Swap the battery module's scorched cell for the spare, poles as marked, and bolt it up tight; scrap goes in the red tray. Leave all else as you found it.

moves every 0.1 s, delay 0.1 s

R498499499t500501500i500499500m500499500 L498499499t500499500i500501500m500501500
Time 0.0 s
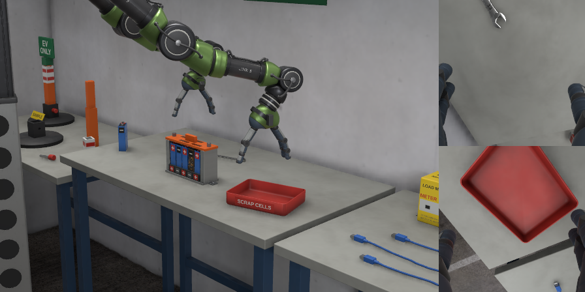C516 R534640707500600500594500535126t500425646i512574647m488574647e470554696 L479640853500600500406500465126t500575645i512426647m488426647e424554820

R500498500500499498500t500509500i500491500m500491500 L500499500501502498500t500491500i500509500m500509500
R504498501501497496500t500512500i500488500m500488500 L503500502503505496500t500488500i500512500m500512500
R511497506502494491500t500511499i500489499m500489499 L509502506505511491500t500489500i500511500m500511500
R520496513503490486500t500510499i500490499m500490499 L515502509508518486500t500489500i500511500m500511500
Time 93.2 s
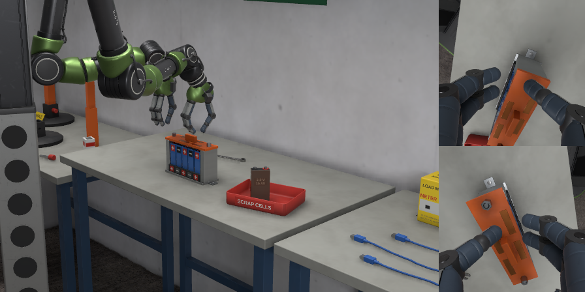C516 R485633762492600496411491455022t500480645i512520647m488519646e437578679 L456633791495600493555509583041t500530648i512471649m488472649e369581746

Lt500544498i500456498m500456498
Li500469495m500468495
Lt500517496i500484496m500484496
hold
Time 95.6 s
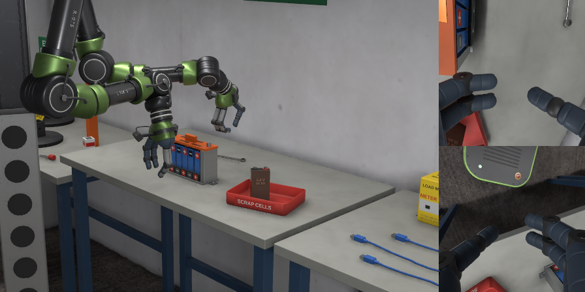C516 R457643687484595525447470579030t500476645i512523647m488523646e400577623 L513639777513598514568481571028t500523629i512478630m488478630e407582756

Lt500496498i500502499m500502499
Lt500500501i500501500m500501500
R499500500 Lt500501501
Lm500500501
hold
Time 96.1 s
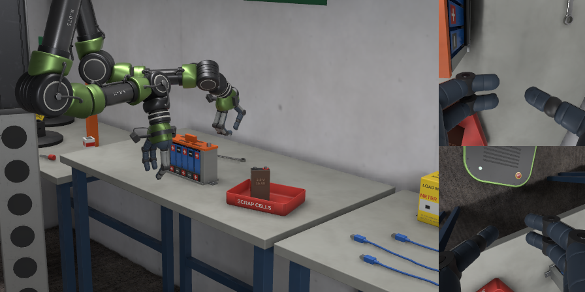C516 R457643686484596525449470581030t500476645i512523647m488523646e399576623 L513640777514598514568480571026t500522629i512479630m488479631e407582756

hold
hold
R499500500 L499500501
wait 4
B503502504
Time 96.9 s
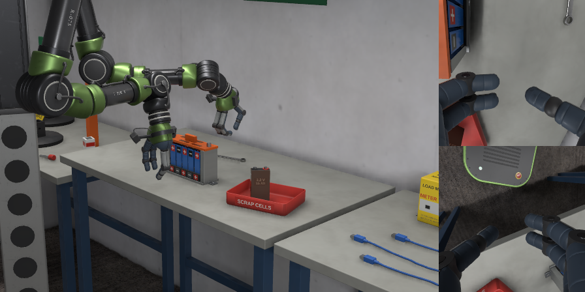C516 R457644686484596525449470580030t500476645i512523647m488523646e399576623 L513640777514598514568480571026t500522629i512479630m488479631e407582756

B513509515
B526518529
B537527542
B543532549
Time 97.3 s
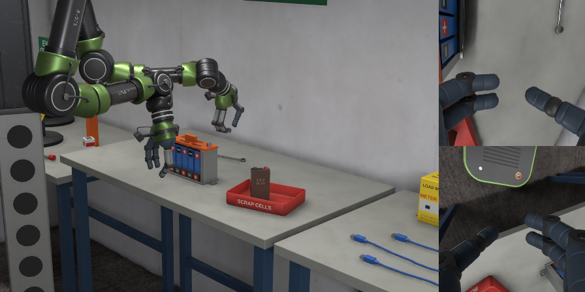C516 R461643695483595525444470577030t500476645i512523647m488523646e412576633 L512639789514598516563479574026t500522629i512479630m488479631e409582766

B544533549
B538528543
L497497497 B528521533
B515511518
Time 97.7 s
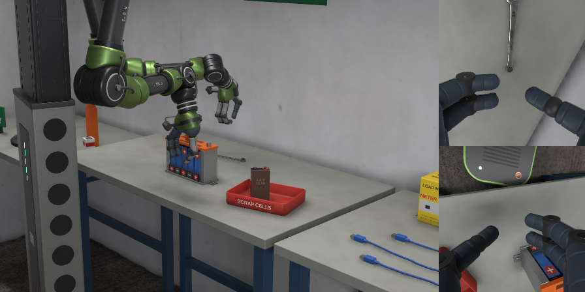C516 R475644727479596521434471569030t500476645i512523647m488523646e431576653 L513641827510598516553481583026t500522629i512479630m488479631e412583785

hold
hold
hold
hold
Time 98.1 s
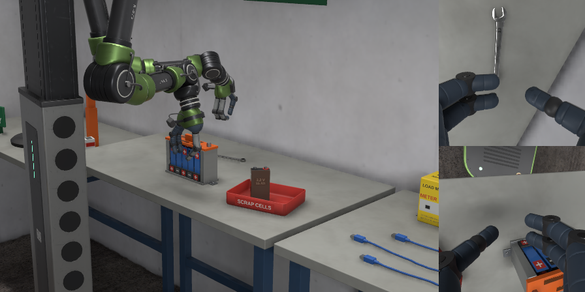C516 R474643728479596521433470568030t500476645i512523647m488523646e432576654 L510639828511598517551479583026t500522629i512479630m488479631e411583786

hold
hold
hold
hold
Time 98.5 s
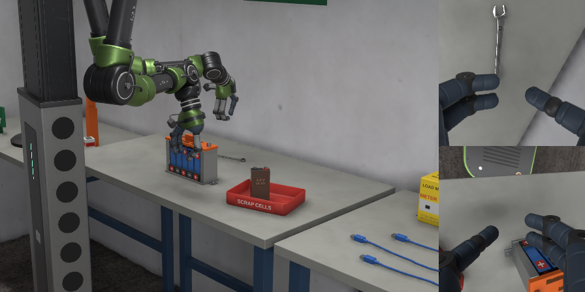C516 R476644729479596521433470568030t500476645i512523647m488523646e432576655 L511640830511598517551480584026t500522629i512479630m488479631e412582786

hold
hold
hold
hold
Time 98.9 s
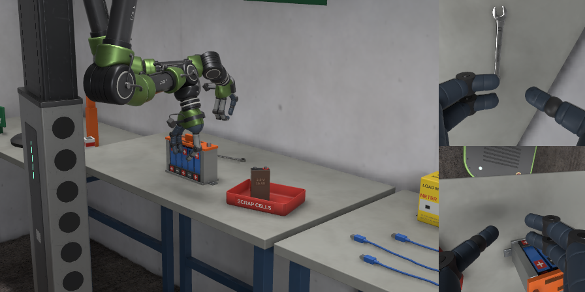C516 R475643729479596521433470568030t500476645i512523647m488523646e432576655 L511640829511598517551480584026t500522629i512479630m488479631e412582786

L499504501
L498510500
L498519499500501500500
L498529499
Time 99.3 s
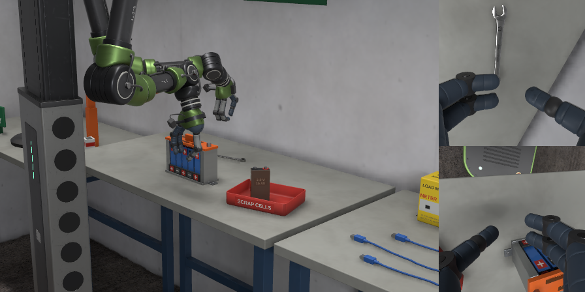C516 R475644729479596521433470568030t500476645i512523647m488523646e432576655 L511642830511598517551480584026t500522629i512479630m488479631e412582786

L498542499500502500500
L498552500
L498556500500502500500
L498554499
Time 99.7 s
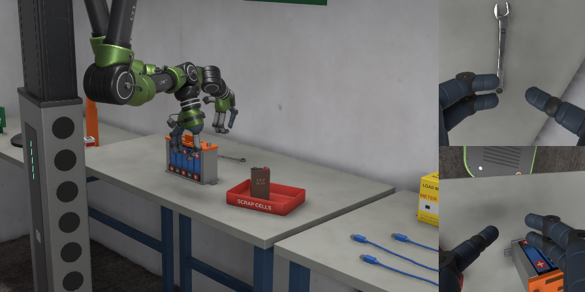C516 R475644729479596521433470568030t500476645i512523647m488523646e432576655 L511657829511598517553480583026t500522629i512479630m488479631e415582787

L497546499
L498536499500501499500
L498525499
L498517499
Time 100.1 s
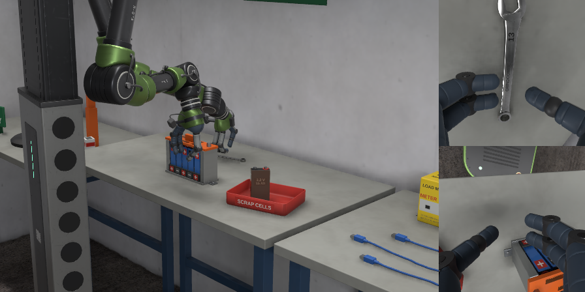C516 R475644729479596521433470568030t500476645i512523647m488523646e432576655 L510673829511598517554480582026t500522629i512479630m488479631e421580789

hold
L499503500
hold
hold
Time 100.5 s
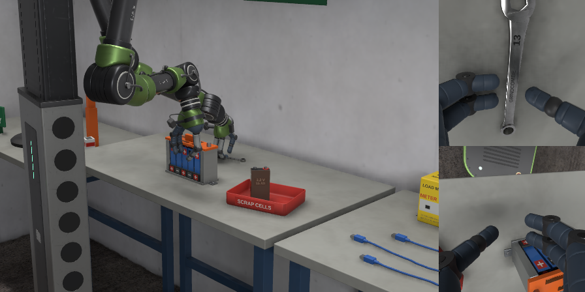C516 R475644729479596521433470568030t500476645i512523647m488523646e432576655 L510676829511598517554480582026t500522629i512479630m488479631e422580789

hold
L499501500
L499503500
L500505500
L499505499
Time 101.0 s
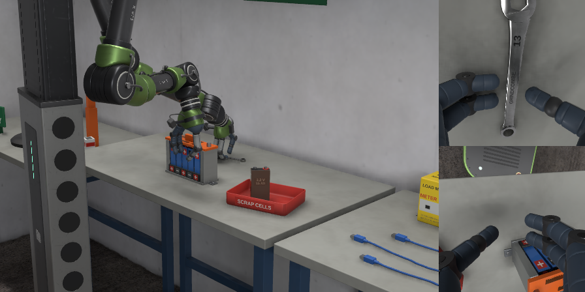C516 R475644729479596521433470568030t500476645i512523647m488523646e432576655 L510677829511598517554480582026t500522629i512479630m488479631e423580789

L500505499
L499506499
L499499500m500499500
Li500499501m500498501
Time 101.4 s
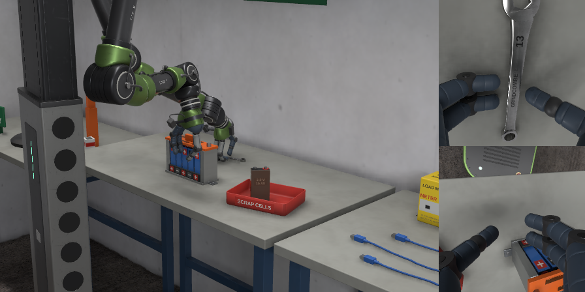C516 R475644729479596521433470568030t500476645i512523647m488523646e432576655 L510678829511598516554480582025t500522629i512480629m488481630e424579789

hold
Li500498501
Lm500499501
hold
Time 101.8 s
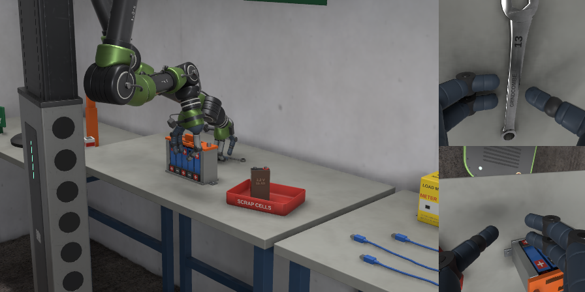C516 R475644729479596521433470568030t500476645i512523647m488523646e432576655 L510678829511598516554480582026t500522629i512479630m488479630e424579789

Lt500496500i500503501m500504501
Lt500495500i500505500m500505500
Lt500495500i500505500m500505500
Lt500495500i500505500m500506500
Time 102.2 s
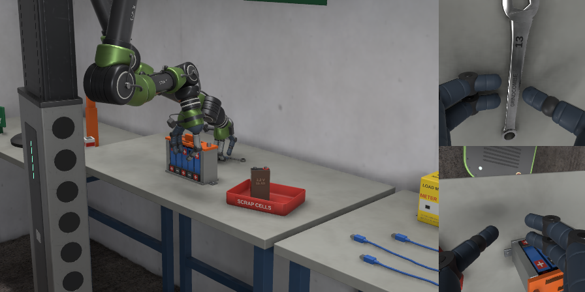C516 R475644729479596521433470568030t500476645i512523647m488523646e432576655 L510678829511598517554480582018t500518629i512483631m488483631e424580789

L500499500t500495500i500505500m500505500
Lt500495500i500505500m500505500
Lt500495500i500505500m500505500
Lt500495500i500505500m500505500
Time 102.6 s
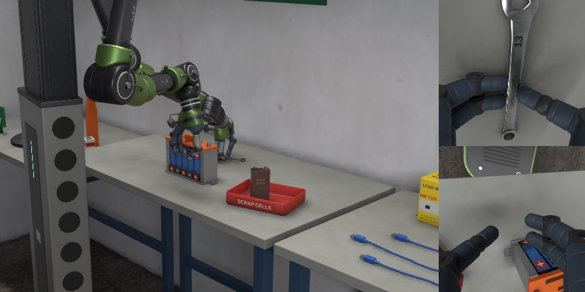C516 R475644729479596521433470568030t500476645i512523647m488523646e432576655 L510678829511598517554480582006t500512629i512488631m488489631e424579789

Lt500495500i500505500m500505500
L499500500t500499499i500501499m500501499
L499501500t500497497i500502498m500502498
Lt500495496i500503497m500504497
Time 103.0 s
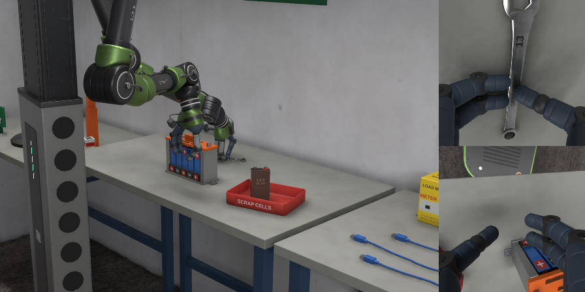C516 R475644729479596521433470568030t500476645i512523647m488523646e432576655 L510678829511598517554480582004t500511630i512490631m488490631e424579789

Lt500494496i500504498
L499501500
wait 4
R502499497499500498500 L499497500
R505499494497500496500 L499494500
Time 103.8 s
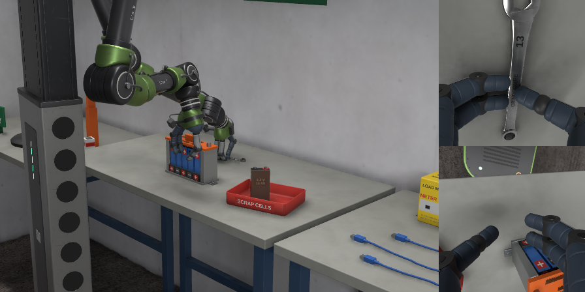C516 R475644729479596521433470568030t500476645i512523647m488523646e432576655 L510678829511598517554480582004t500511630i512490631m488490631e424579789

R512499487493500493500 L499488500
R517499481490500490500 L499482500500499500500
R521499476488500488500 L498477498500491500500
R521499476488500487500 L498475496500481500500
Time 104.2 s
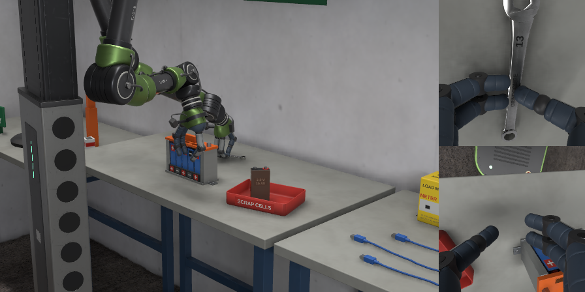C516 R480643724488598513431482570030t500476645i512523647m488523646e432576654 L510674829511598517553480582004t500511630i512490631m488490631e421580788

R517499480490500489500 L497474491500473500500
R512500486492499492500 L496474487500469500500
L495476484500467501500
R502500497 L494479484500467501500
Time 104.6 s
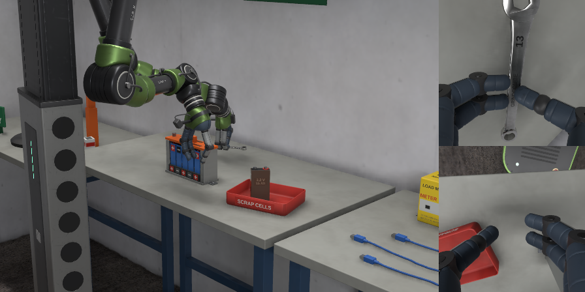C516 R486643717499600501429499571030t500476645i512523647m488523646e433576654 L509665826506598519525480595004t500511630i512490631m488490631e424580787

L494484485500467501500
L494487486500467500500
L495488486500467500500
L494488487500467501500
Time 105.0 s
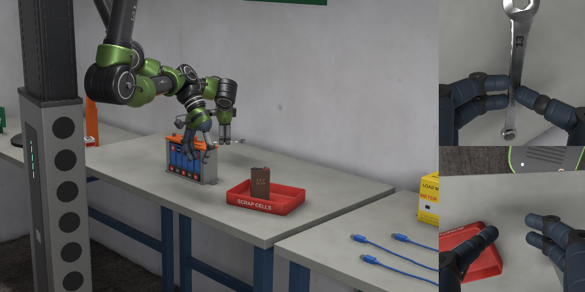C516 R487643717500600500429500570030t500476645i512523647m488523646e433576654 L507660821498598520486480597004t500511630i512490631m488490631e431577786

L495488486500467501500
L495489485500468500500
L499490484499469498500
L505492484498470495500
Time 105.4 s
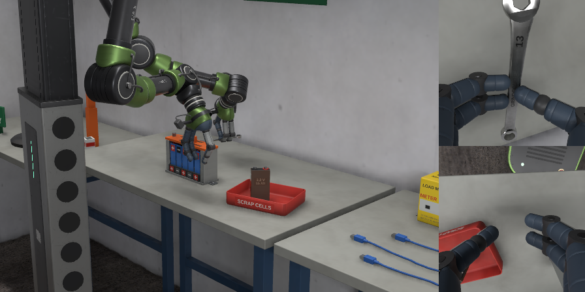C516 R487643717500600500429500570030t500476645i512523647m488523646e433576654 L505656816491598518450480584004t500511630i512490631m488490631e440573786

L514495484496471490500
L521497485495473486500
L523499485495473484500
L523498485495473483500
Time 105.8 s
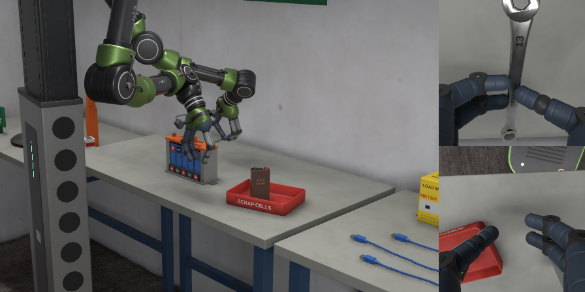C516 R487643717500600500429500570030t500476645i512523647m488523646e433576654 L511655810498599511423491563004t500511630i512490631m488490631e445570787

L520498486494472484500
L518497486493472485500
L515496487493471487500
L512496487492471488500
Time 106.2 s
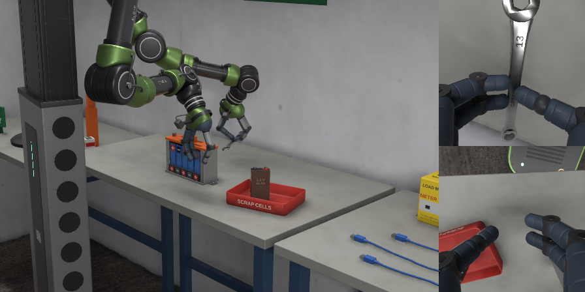C516 R487643717500600500429500570030t500476645i512523647m488523646e433576654 L519654805514599506406511533004t500511630i512490631m488490631e446570788

L509495487492470489500
L507494487491470490500
L505493487491470492500
L503492487490470494500
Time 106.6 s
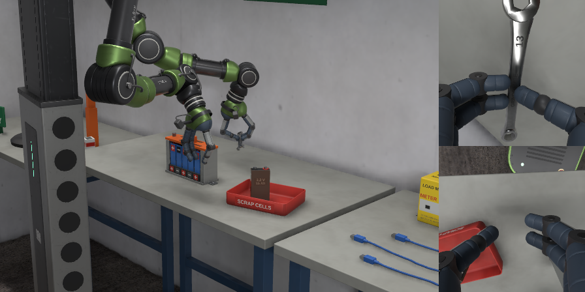C516 R487643717500600500429500570030t500476645i512523647m488523646e433576654 L522653800524597504403525496004t500511630i512490631m488490631e443571789

L500491486490469495500
L497491485489469497500
L495489484488470498500
L492488484488470500500
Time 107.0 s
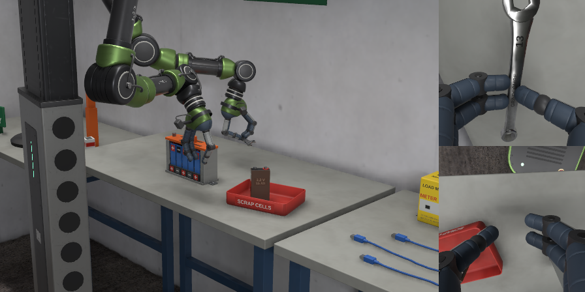C516 R487643717500600500429500570030t500476645i512523647m488523646e433576654 L523650795528596503413527458004t500511630i512490631m488490631e438574789

L489487483487470502500
L485487482487471504500
L482485481486471505500
L478484480486472507500
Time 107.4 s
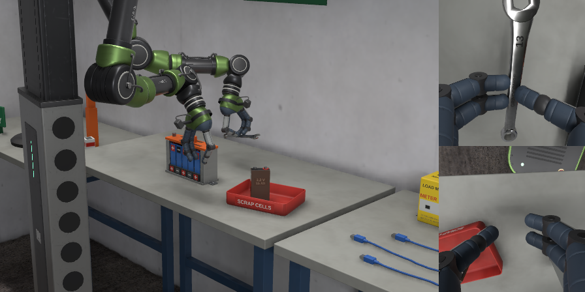C516 R487643717500600500429500570030t500476645i512523647m488523646e433576654 L519646789525597498434516427004t500511630i512490631m488490631e431577789

L473482478486473509500
L468481477486474511500
L460481477487474513500
L453482478488475515500
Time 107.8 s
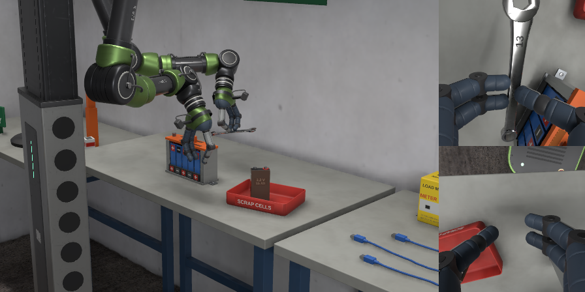C516 R487643717500600500429500570030t500476645i512523647m488523646e433576654 L509640781517598489461496408004t500511630i512490631m488490631e421580787

L448485479491478516500
L448488481493480515500
L458492483496480512500
L471495486497477508500
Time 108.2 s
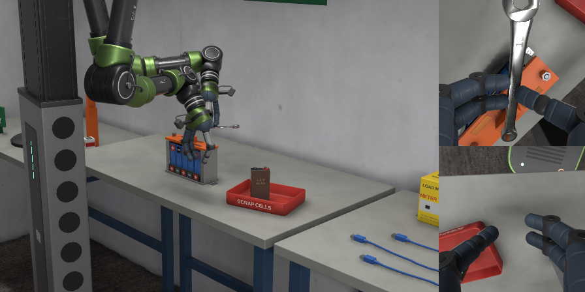C516 R487643717500600500429500570030t500476645i512523647m488523646e433576654 L492635774503598482489482402004t500511630i512490631m488490631e406583785

L483497487498473504500
L490498487499470501500
L492500487500468500500
L493501487500468499500
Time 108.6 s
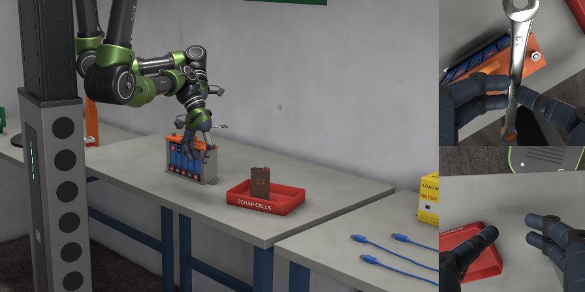C516 R487643717500600500429500570030t500476645i512523647m488523646e433576654 L486634770504598481522480404004t500511630i512490631m488490631e393584782

L493504487500468499500
L493506487500468499500
L494510488500467499500
L495512490500467500500
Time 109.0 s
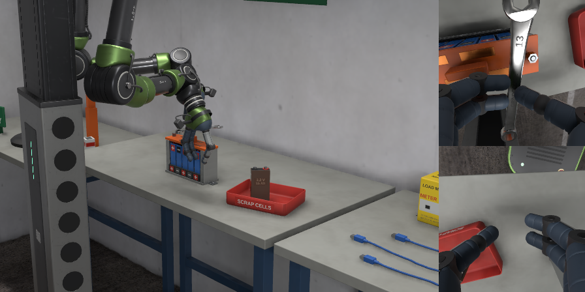C516 R486643717500600500429500570030t500476645i512523647m488523646e433576654 L484636765511598484557481420004t500511630i512490631m488490631e381583782

L496515493500468499500
L497517495500470499500
L498519497500478499500
L499518498500486499500
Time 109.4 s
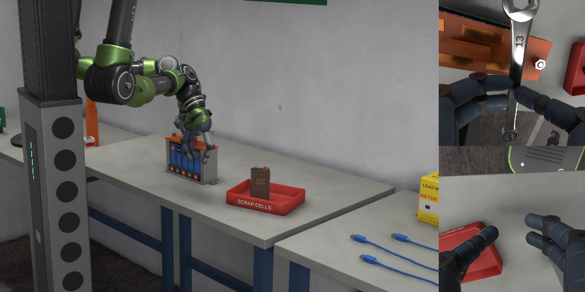C516 R486643717500600500429500570030t500476645i512523647m488523646e433576654 L483641763516598489582481446004t500511630i512490631m488490631e374581785

L499517499
L499514500
L500509500
hold
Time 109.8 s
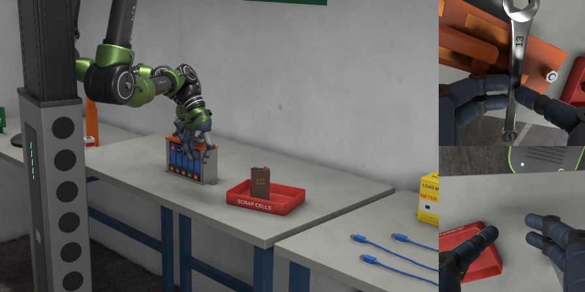C516 R486643717500600500429500570030t500476645i512523647m488523646e433576654 L483647763517598491586480454004t500511630i512490631m488490631e374581785

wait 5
L500500500
hold
hold
Lt500497498i500502499m500502499
Lt500499500i500501500m500501500
Lt500502500i500498500m500498500
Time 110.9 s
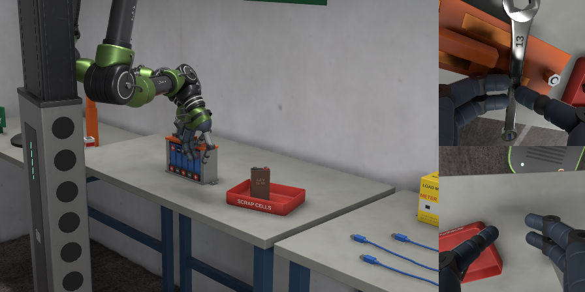C516 R486643717500600500429500570030t500476645i512523647m488523646e433576654 L483648763518598491586480453004t500511630i512490631m488490631e374581785

Lt500503500i500497500m500497500
Lt500505500i500495500m500495500
Lt500508500i500491500m500492500
Lt500506500i500491500
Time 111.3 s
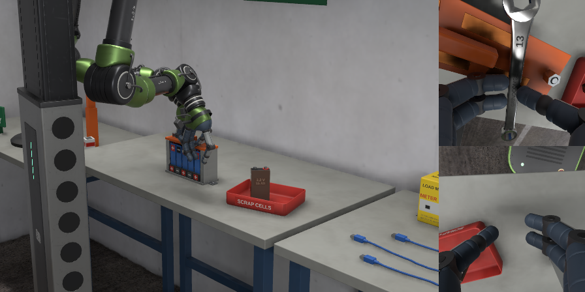C516 R486643717500600500429500570030t500476645i512523647m488523646e433576654 L483648763518598491586480453011t500515630i512487630m488487631e374581785

Li500492501
Li500494501
Li500495501
L499498500
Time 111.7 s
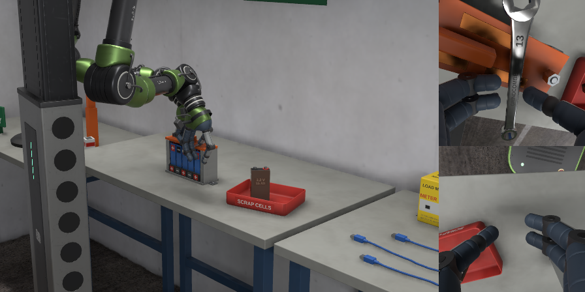C516 R486643717500600500429500570030t500476645i512523647m488523646e433576654 L483647763518598491586480453022t500520630i512480630m488481631e374581785

L499494500
R499499502 L499486501500499500500
R498499505500499500500 L499476502500498500500i500502501
R495498512501497499500 L496466508500495501500i500503500
